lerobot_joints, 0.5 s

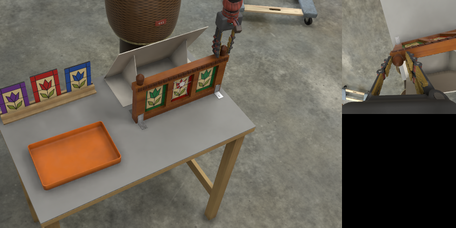R joints -5 11 48 75 1 45 -166, 618 57 236, 1 1 -100, -16 -99 -1, 42. Torso joints 393. Base. Camera 1642 -869 1354, -54 38 -75, 48 87 9
{"j1.pos": -5.1, "j2.pos": 11.0, "j3.pos": 48.0, "j4.pos": 74.9, "j5.pos": 1.1, "j6.pos": 45.4, "j7.pos": -166.5, "grip.pos": 32, "t1.pos": 393.1, "forward.pos": 0.0, "left.pos": 0.0, "turn_left.pos": 0.0}

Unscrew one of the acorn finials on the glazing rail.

{"j1.pos": -5.2, "j2.pos": 11.3, "j3.pos": 47.2, "j4.pos": 75.5, "j5.pos": 0.9, "j6.pos": 45.1, "j7.pos": -109.9, "grip.pos": 32, "t1.pos": 393.1, "forward.pos": 0.0, "left.pos": 0.2, "turn_left.pos": 0.0}
